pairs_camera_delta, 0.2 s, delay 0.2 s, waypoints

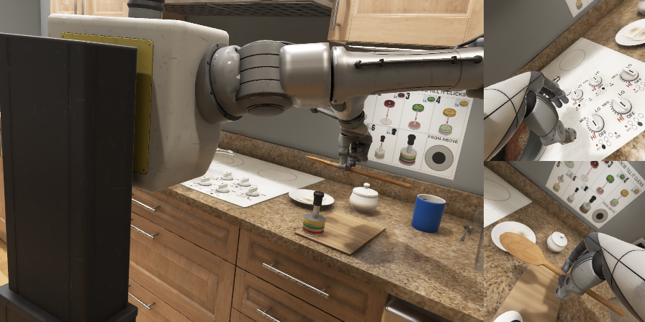R 286 23 1053, -10 96 24, 66 -12 74, 0, tips 18 39 122, 19 61 124, 7 49 68, -11 47 60. L -136 -44 1342, -10 96 24, -68 11 -73, 51, tips 13 -17 134, 25 -84 136, 7 -85 135, -11 -85 132. Base. Camera 424, 10 -96 -25

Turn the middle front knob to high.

R: position x=+0 y=+0 z=+0 rotation rx=-0.1 ry=-0.1 rz=+0.1 thumb thumb_x=-2 thumb_y=+6 thumb_z=-2 index index_x=+1 index_y=-6 index_z=-3 middle middle_x=+0 middle_y=-1 middle_z=+1 ring ring_x=+0 ring_y=+0 ring_z=+0 | L: position x=+78 y=+42 z=-51 rotation rx=-0.1 ry=-0.1 rz=-0.1 grip=-1 thumb thumb_x=+0 thumb_y=+0 thumb_z=+0 index index_x=+0 index_y=+0 index_z=+0 middle middle_x=+0 middle_y=+0 middle_z=+0 ring ring_x=+0 ring_y=+0 ring_z=+0 | base forward=+0 left=+1 turn_left=+0.0
